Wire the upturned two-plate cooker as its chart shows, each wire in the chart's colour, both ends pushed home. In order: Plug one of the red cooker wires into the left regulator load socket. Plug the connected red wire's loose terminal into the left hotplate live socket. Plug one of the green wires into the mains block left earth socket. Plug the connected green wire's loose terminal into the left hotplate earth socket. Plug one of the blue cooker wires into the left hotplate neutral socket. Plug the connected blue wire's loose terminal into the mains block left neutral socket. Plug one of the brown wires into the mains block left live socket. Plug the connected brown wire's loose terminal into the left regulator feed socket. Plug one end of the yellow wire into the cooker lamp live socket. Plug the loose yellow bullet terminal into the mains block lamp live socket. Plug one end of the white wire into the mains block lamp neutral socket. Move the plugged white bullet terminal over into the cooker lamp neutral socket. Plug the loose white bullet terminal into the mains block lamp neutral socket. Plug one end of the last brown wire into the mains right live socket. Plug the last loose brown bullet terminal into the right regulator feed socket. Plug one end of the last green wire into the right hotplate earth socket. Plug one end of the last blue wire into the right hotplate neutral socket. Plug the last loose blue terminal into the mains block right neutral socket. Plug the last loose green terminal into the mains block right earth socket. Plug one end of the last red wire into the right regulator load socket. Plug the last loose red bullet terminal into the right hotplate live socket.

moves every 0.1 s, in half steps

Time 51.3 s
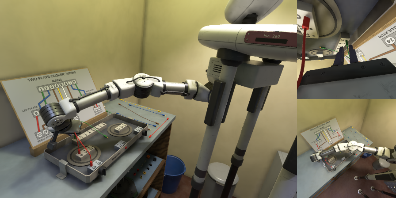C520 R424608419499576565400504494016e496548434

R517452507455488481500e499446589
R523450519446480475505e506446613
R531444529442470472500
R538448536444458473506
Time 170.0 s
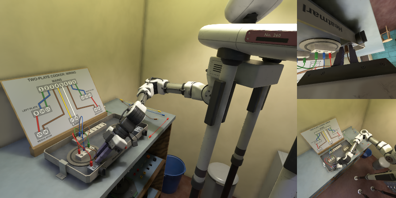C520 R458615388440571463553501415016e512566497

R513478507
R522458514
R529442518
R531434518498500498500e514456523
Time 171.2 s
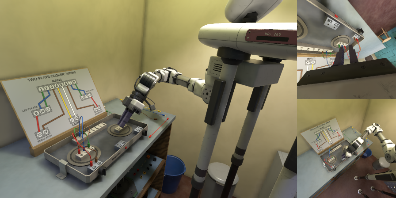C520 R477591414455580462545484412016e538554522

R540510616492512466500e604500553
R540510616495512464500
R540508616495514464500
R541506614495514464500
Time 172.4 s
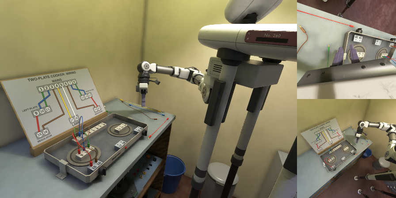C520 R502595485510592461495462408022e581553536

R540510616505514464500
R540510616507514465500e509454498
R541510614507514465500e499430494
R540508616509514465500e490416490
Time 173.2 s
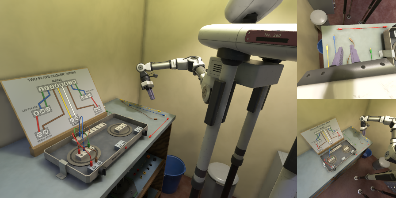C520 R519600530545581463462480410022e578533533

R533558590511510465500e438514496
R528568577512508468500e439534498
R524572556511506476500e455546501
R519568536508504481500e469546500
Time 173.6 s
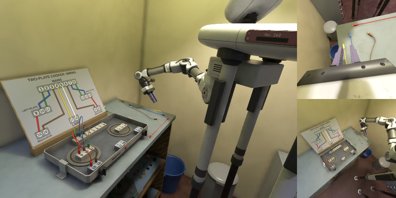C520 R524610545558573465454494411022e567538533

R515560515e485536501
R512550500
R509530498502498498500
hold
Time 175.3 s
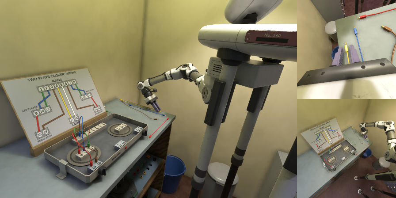C520 R532628545563570466453500412025e570546534

hold
hold
hold
hold
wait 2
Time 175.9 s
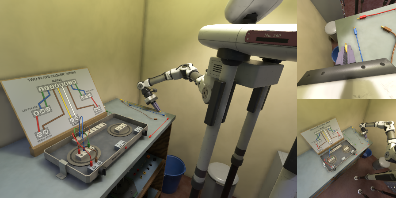C520 R532628545563570466453500412007e570546534

R500480500502500500500
R498458498502500502500e509464498
R492438488505502507500
R487436475508502512500
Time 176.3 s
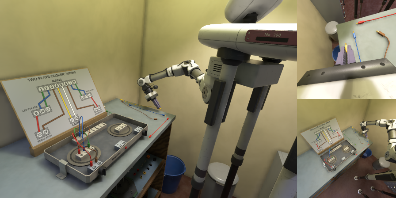C520 R532619543560573468452500412007e572540534

R477436453513502519500
R468438433518502524500e542424486
R460448413521502529500e538424481
R455462399521502531500e537452487
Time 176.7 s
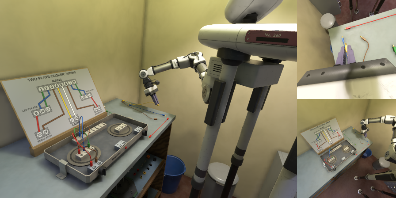C520 R526609532549584476452503413007e580526531

R452478393521504531500e538500501
R450486392520504532500e529520508
R448494392520504532500e511512504
R448498390520502532500e493516505
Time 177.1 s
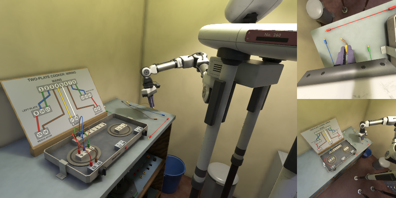C520 R515606508526596491449506414007e585526532

R449500388521502531500e477512504
R450500390521502531500e460498498
R450500390521504531500e442486493
R450498390518504532500e430508494
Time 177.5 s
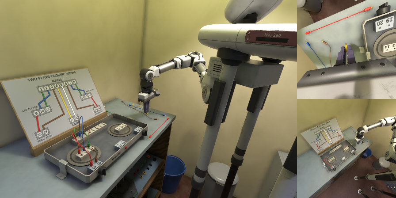C520 R506606486506600505446507416007e577526531

R450498390518502532500e412512489
R450500390518502532500
R450500390520502532500
R450500390521504531500e366512455
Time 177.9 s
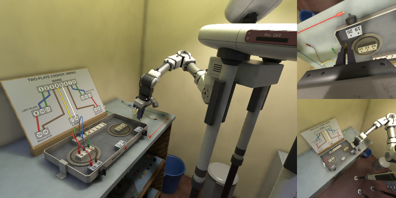C520 R496606464483597519443506418007e557526527

R450500390519504530500e359518440
R450502390518504532500
R450500390520502532500
R452498391520502532500
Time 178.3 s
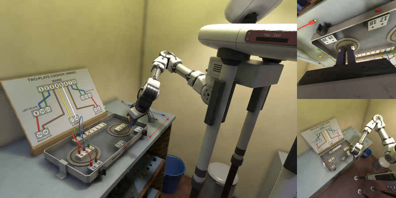C520 R487606445466589530441505420007e529528511

R452496391518502532500e381496367
R453496395518502532500e399498362
R459498406515500527500e423504375
R468506422512500523500e444510393
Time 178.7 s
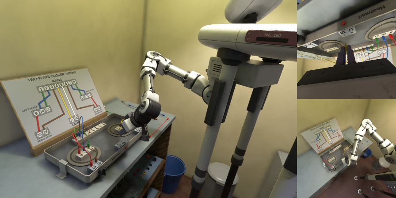C520 R478605424449576541439502421007e508528484

R479522453508500514500e466504424
R490534478505500507500e479508453
R497528495e491508482
hold
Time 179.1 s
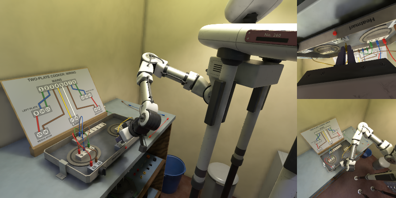C520 R475610418444570544439501421007e503530473

hold
hold
hold
hold
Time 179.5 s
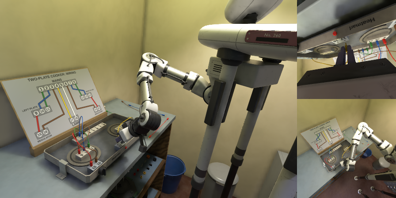C520 R475610418444570544439501421007e503530473

hold
hold
R500502500
R500504500
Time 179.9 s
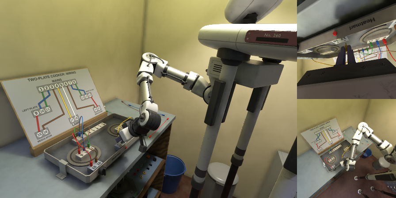C520 R475610418444570544439501421007e503530473

R500508500
R500508502
R502510502
R502510502
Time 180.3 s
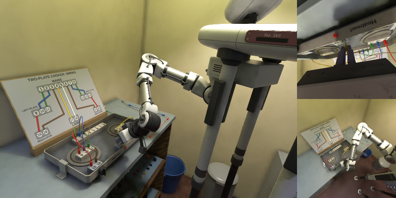C520 R475612418444570544439501421007e503531473

R500512500
R500512500
R500514500
R500516500
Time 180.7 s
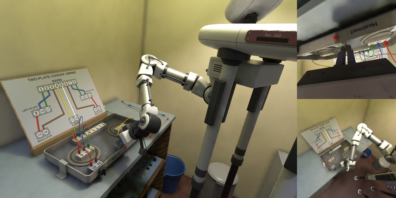C520 R475613418443570544439501421007e502532473

R500520500
R500524500
R500526502
R500526502
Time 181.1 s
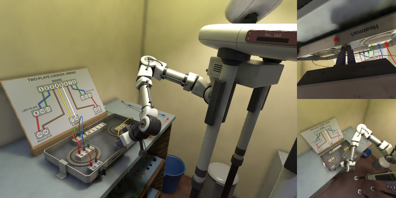C520 R475615418443569545439501421007e502534472

R500528502e498510500
R498502500498500498500e502500502
hold
hold
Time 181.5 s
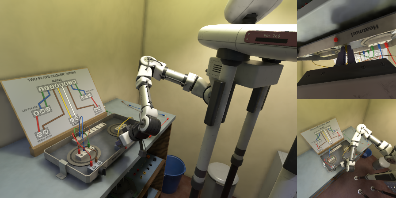C520 R475615418443569545439501421007e502534472

R500502500
hold
hold
R500500500498500498500
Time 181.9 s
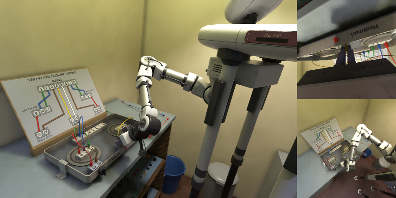C520 R475615418443569545439501421007e502534472

R500496500
hold
hold
R500500500
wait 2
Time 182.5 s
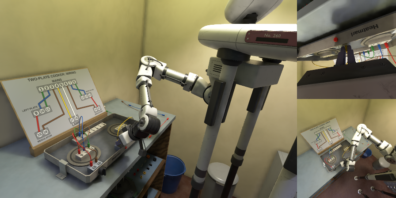C520 R475615418444570544439501421007e502534473

hold
R500500500500500500510
R500500500500500500509
hold
hold
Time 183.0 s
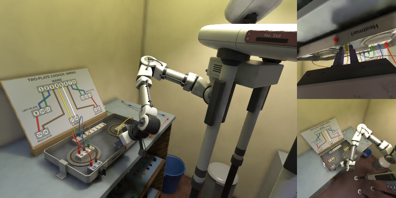C520 R475615418444570544439501421017e502534473

R502498500
R509484494498498498500
R517466487499496496500
R520454492496494489500
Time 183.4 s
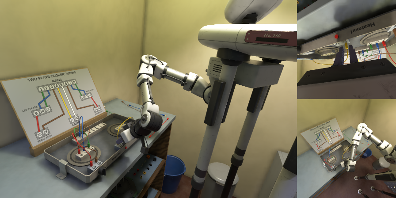C520 R476612417444571543440501420016e502532473

R521454506494490480500e528464546
R519458530490482467500
R515462550487474461504
R511470567486464457500
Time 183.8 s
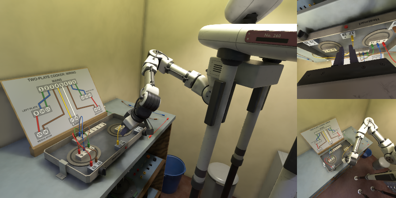C520 R480602423458585530453508412016e511526488

R511476578488454455500
R512484582492446458500
R510488582495442464500e595514596
R510494582498436471500e589516577
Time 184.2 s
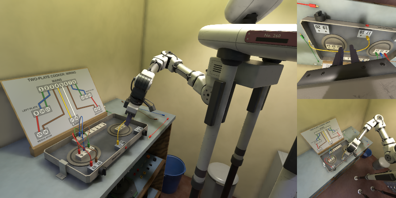C520 R483599439475596513490511401020e530528511

R510496582501432476500
R511498580503428482503
R511500580505428487500
R511502580504428491500e577524544
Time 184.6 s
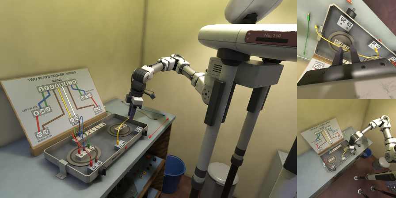C520 R485599455483598504539511409023e546532524

R511502580502428490500e576526539
R510504582501428494500e579528536
R512506582498428498500e579538532
R512512586494432499500e584544531
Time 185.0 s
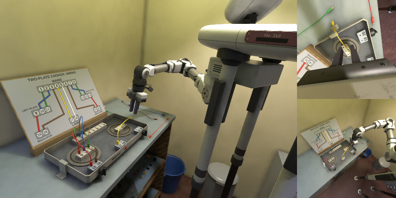C520 R487600471487599496578508438023e562538531

R513516588490434500500e579552524
R512528586484442501500e572562518
R511536578480448500500e555564511
R508544563480460498500
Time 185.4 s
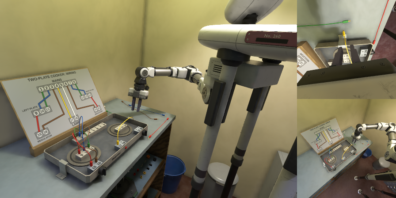C520 R490605488492597479596502471023e576550535

R505546546484472499500
R504546523490484500500
R501548506496492501500
R500534498
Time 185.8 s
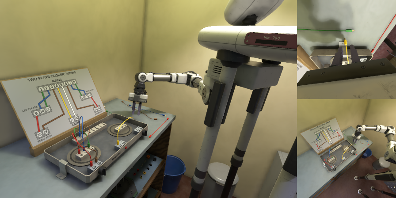C520 R490615492494596472598500481023e579560535

R498516500
hold
hold
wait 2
R499512496500500498500
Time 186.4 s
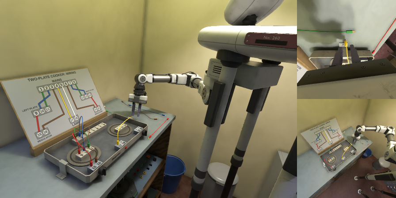C520 R490616492494596472598500481023e579561535

R496526491
R494538489
R494540489
R498534491
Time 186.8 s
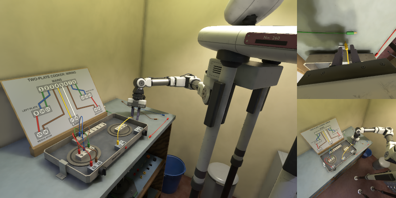C520 R489623490495596472598499481023e577564535

R497524493
R499512496
hold
hold
R500500502502500500477
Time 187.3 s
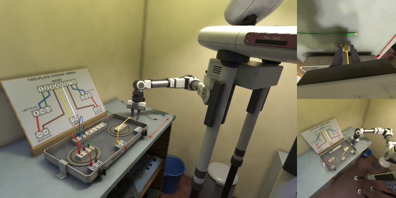C520 R489625489495596472598500481023e577566535

hold
R500500500
hold
hold
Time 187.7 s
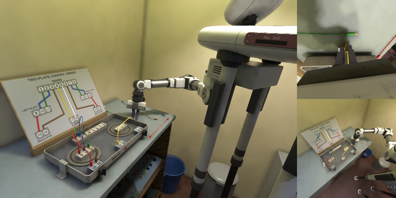C520 R489625489495596473598500481011e577566535

hold
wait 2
R500478500498500500500e500482502
R498456500498498500500
R491440494496496499500
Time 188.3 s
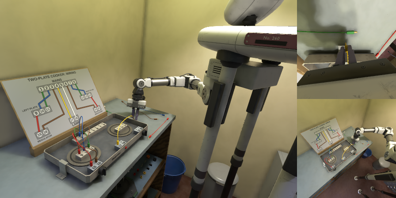C520 R489621489495596472598500481010e577563535

R481438484494494499500
R467432471488490498500
R453428458484486497500e433482489
R435434445480484498500e418484484
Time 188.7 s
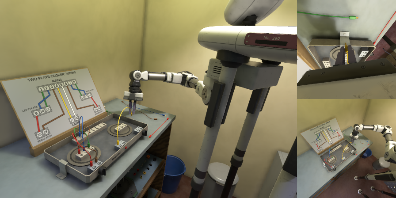C520 R484610485498594467599498486010e568560534

R423448434480482498500e401492474
R415466426478482498500e393512465
R411476423478482500500e392516456
R411492421479484502500e397518451
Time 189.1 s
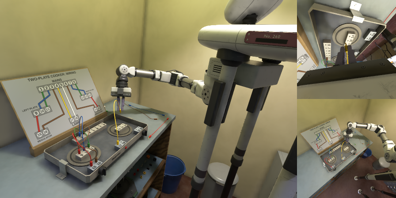C520 R469600472505589454600495499010e548560527

R409498421479484502500e401520444
R407500423479484502500e404518436
R409504423477486502500e404518428
R413514424479486502500
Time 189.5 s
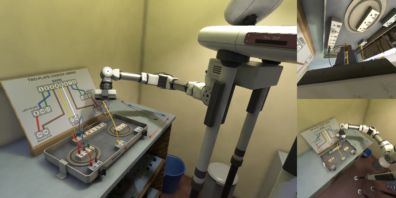C520 R449599454511580441599496513010e528563514

R416522429479488504500
R430530441483490505500
R446538455487492504500
R468542475493496503500e471516460
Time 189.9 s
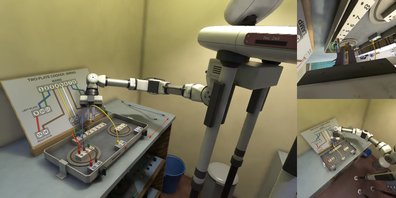C520 R434604442515572432598500521010e514569499

R486544489496498501500e488516479
R496530501
R500514500500500500500
hold
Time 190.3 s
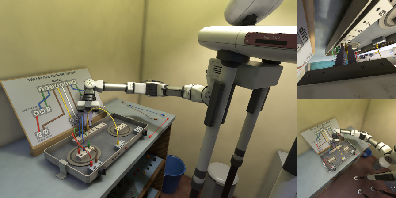C520 R432610441515571431597501522010e512571496

hold
hold
R500502502
R500506502
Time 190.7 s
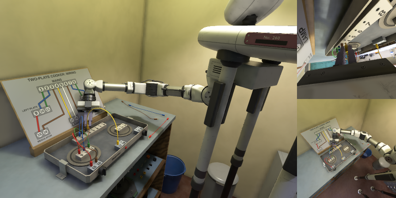C520 R432610441515571431597501522010e512571496

R500510502500500502500
R502512500
R502514500
R500514500
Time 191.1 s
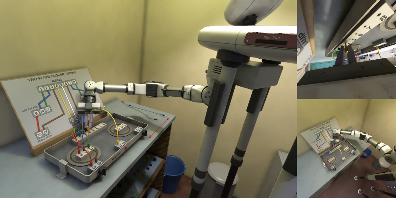C520 R433613441514571431598502522010e513572496

R500512500
R500514500
R500516500
R500520500
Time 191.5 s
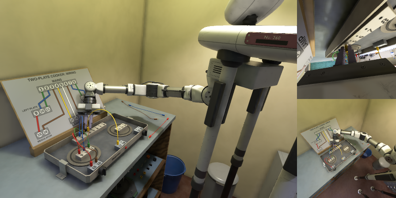C520 R433614441514570430597502522010e513573496

R500522500
R500524500
R500524500
R500530500
